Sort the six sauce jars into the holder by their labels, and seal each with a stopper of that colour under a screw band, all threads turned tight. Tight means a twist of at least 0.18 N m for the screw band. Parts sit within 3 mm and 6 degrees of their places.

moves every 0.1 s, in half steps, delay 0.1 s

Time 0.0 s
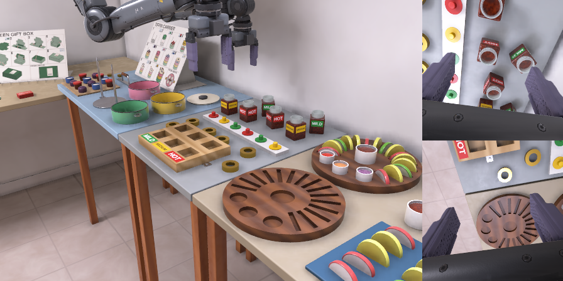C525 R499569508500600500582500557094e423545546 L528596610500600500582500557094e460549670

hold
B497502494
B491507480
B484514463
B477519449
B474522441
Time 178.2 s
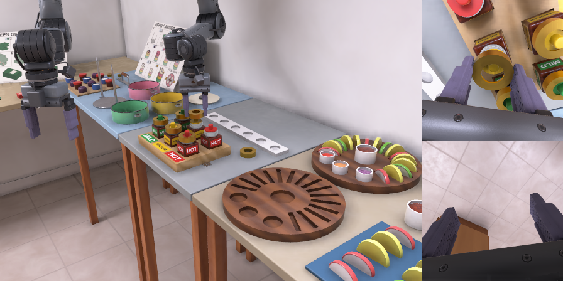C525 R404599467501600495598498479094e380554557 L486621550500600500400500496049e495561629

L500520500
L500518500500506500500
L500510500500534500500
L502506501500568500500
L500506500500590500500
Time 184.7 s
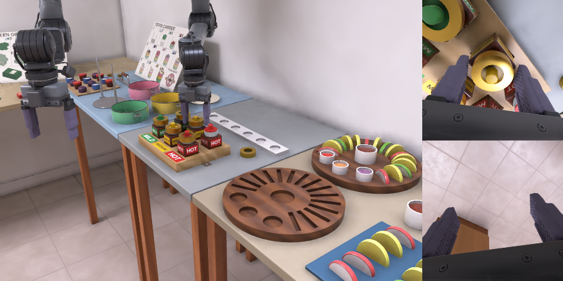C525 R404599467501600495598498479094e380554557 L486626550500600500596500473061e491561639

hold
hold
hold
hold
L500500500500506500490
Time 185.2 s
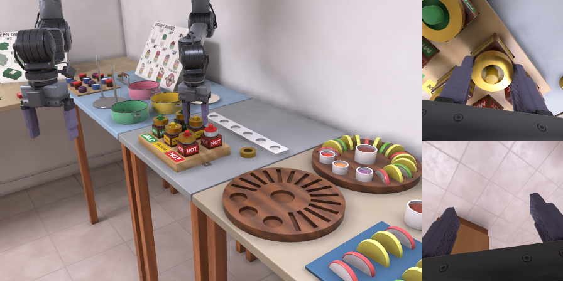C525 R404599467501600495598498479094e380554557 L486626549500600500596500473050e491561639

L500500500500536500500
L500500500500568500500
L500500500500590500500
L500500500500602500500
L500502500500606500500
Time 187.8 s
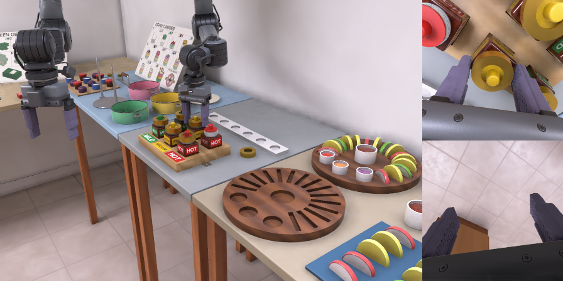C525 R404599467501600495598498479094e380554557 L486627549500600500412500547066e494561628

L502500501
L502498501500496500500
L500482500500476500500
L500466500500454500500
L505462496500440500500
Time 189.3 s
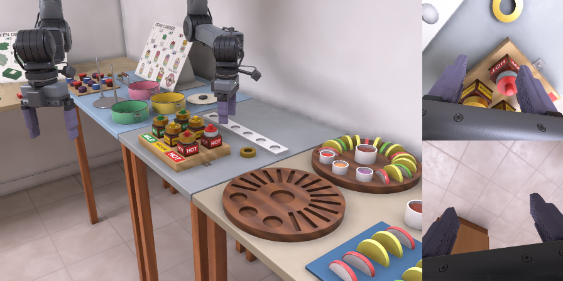C525 R404599467501600495598497479094e380554557 L514619534499600501485501401066e491561618

L554538473500398497500
L541552478500398500500
L529560484500402500500
L516556492500420497500
L507544497500440497500
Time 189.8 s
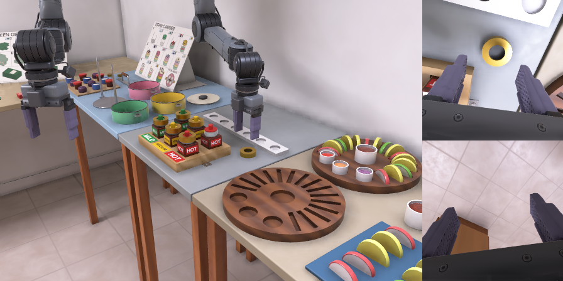C525 R404599467501600495598498479094e380554557 L526631528499600501572501430066e497560611

L502524501498466499500
hold
hold
hold
hold
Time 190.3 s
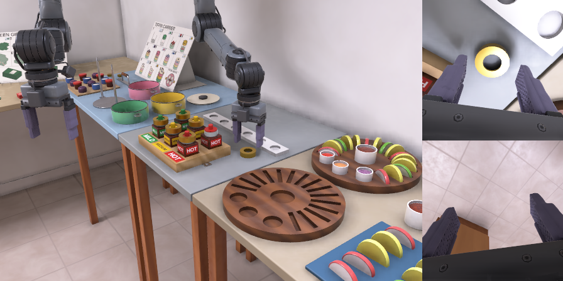C525 R404599467501600495598498479094e380554557 L527636528500600500585500447066e496560611

hold
L498514499
L498526496
L498530496
L498528499e495496486
L499524502e495498489
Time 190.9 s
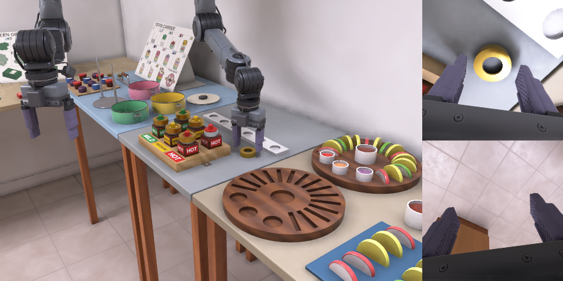C525 R404599467501600495598497479094e380554557 L527641528500600500585500447066e496559608

L498520499500500500472
hold
L500502500
hold
hold
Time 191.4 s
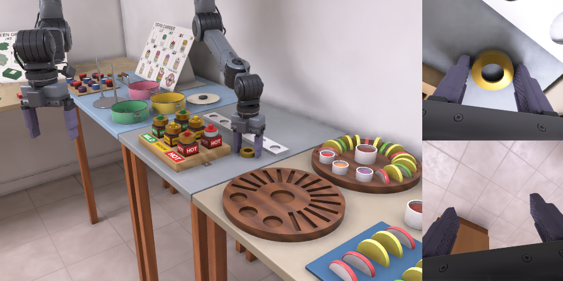C525 R404599467501600495598498479094e380554557 L526645528500600500585500447050e496559607

hold
L500496500500500500490
L500476500500496500490
L500452500500486500500
L498446499500452500500
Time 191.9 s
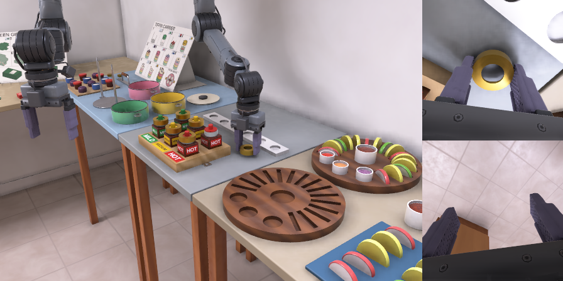C525 R404599467501600495598498479094e380554557 L526639528500600500587500451050e496559609

L494452501500416500500
L492458501500400500500
L489460502502396501500
L484464501502396501500
L479466502501398498500
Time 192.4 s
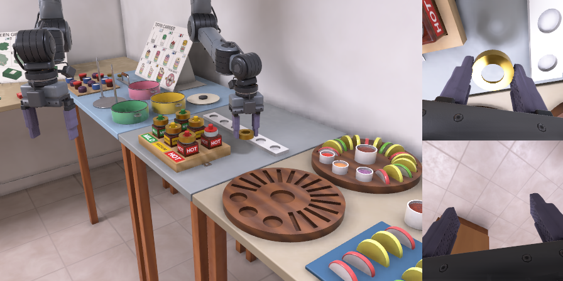C525 R404599467501600495598497479094e380554557 L524627528500600500592500540050e492559609

L478468504501398498500
L475470504500396500500
L470472503500396500500
L469476505500396500500
L468480506502396501500
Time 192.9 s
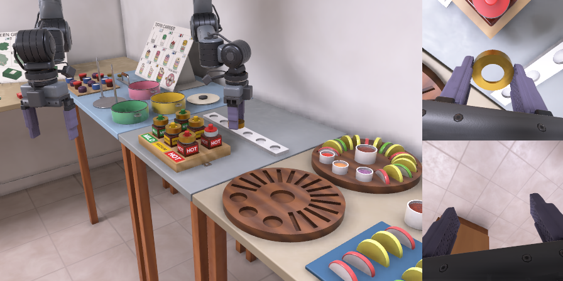C525 R404599467501600495598498479094e380554557 L516619529500600500515500599050e495559608

L465482507502396501500e524500505
L465484504500396500500e520502520
L463486507500396500500e517502515
L461486506500396500500e515500511
L464488506500394500500e510500510
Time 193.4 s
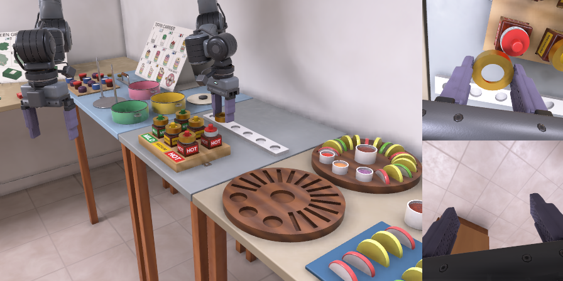C525 R404599467501600495598498479094e380554557 L506614531500600500425500567050e501559611

L463498507500394500500e499502509
L464506506500400500500e491504506
L473512503500416500500e482504504
L489516502500436500500e476504502
L497512500500464500500e482502501
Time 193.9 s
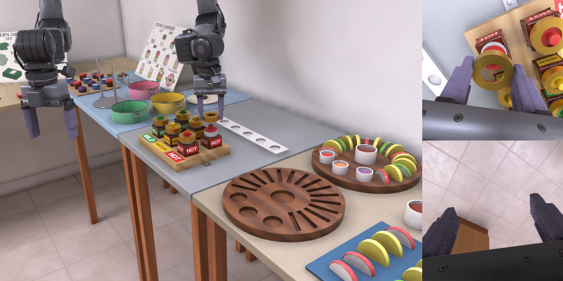C525 R404599467501600495598498479094e380554557 L498616532500600501401500488050e498560612

Le494502501
hold
hold
L500514500
L499530502
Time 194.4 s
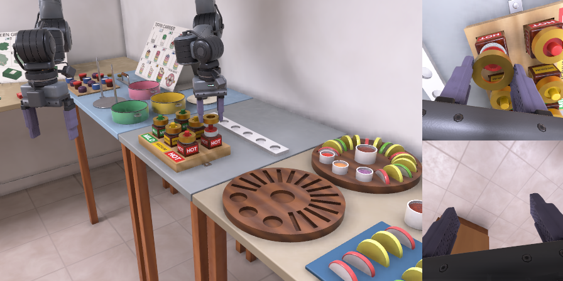C525 R404599467501600495598497479094e380554557 L498618532500600501401500483050e495560612

L496532502
L499526502
L502522501
L500518500500506500500
L500510500500534500500
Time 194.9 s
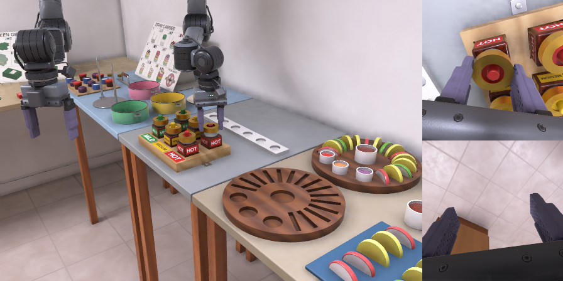C525 R404599467501600495598498479094e380554557 L498625532500600501401500485050e487560612

L500506500500566500500
L500506500500590500500
L500506500500604500500
L500506500500608500500
L500506500500608500500
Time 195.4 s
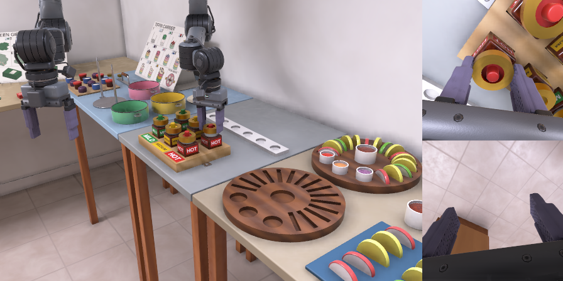C525 R404599467502600495598497479094e380554557 L498625532500600500422500563050e489561618

L500506500500608500500
L500506500500608500500
L500506500500610500500
L499506502500608500500
L497506500500608500500
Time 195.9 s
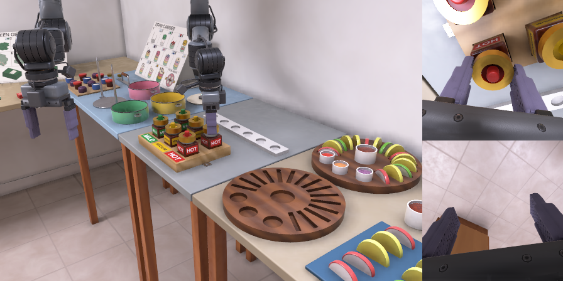C525 R404599467502600495598497479094e380554557 L498625532500600500514500599050e490561621

L497506500502610501500
L497506500500610500500
L499506502500608500500
L499506502500608500500
L499506502500608500500
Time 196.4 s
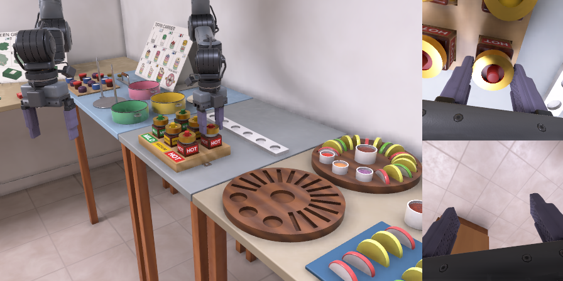C525 R404599467501600495598497479094e380554557 L498625532500600500592500539050e491561621

L499506502502608501500
L499506502500610500500
L499504502500610500500
L499504502500608500500e519496477
L500504503500608500500
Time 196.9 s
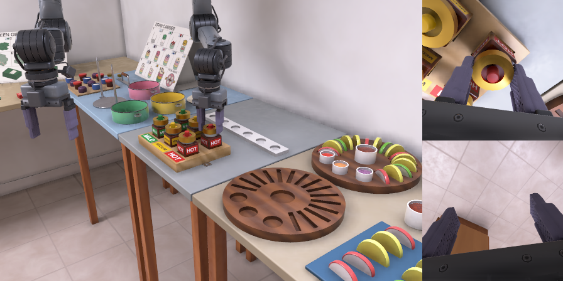C525 R404599467501600495598497479094e380554557 L498625532500600500581500441050e494561617

L500504503500610500500
L500504503500610500500
L502504501501608498500
L502504501501608498500e522496484
L502504501500608500500e510500497
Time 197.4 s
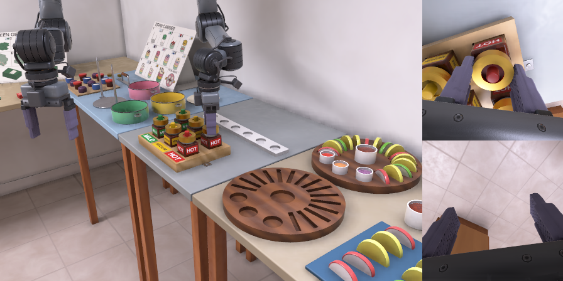C525 R404599467502600495598497479094e380554557 L498626532500600500490500400050e499559611

L502504501500608500500e506500502
L502504501500610500500e504500501
L502504501500608500500e504500501
L502504501500608500500e507498500
L502504501500608500500e510498497
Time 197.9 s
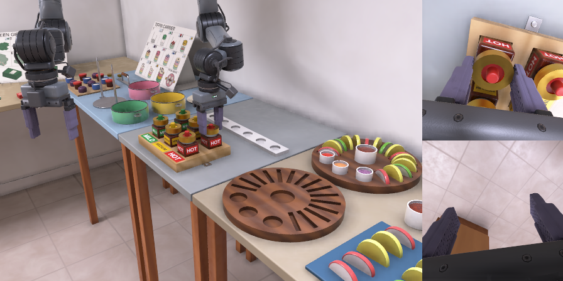C525 R404599467501600495598498479094e380554557 L498626532500600500410500457050e500559611

L502504501500606500500e507498497
L500504500500598500500e506498499
L500504500500582500511e508498499
L500504500500548500500
hold
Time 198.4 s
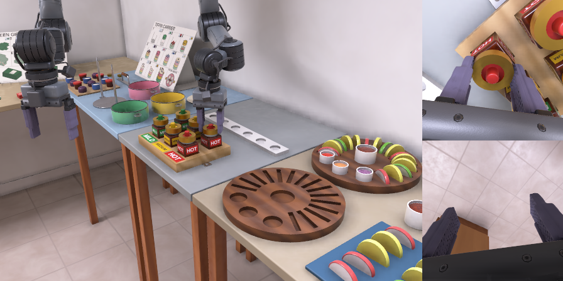C525 R404599467501600495598497479094e380554557 L498626532500600500406500533050e501559610

hold
hold
hold
L503498500500496500500
L501498498500468500500
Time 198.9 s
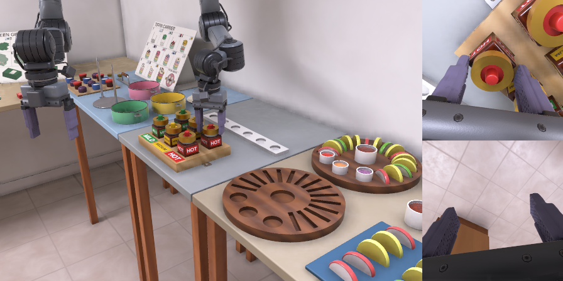C525 R404599467501600495598497479094e380554557 L498626532500600500406500533061e502559610

L500500500500436500500
L499502502500414500500
L500500500500404500500
L500500500501400498500
L498500499500398497500
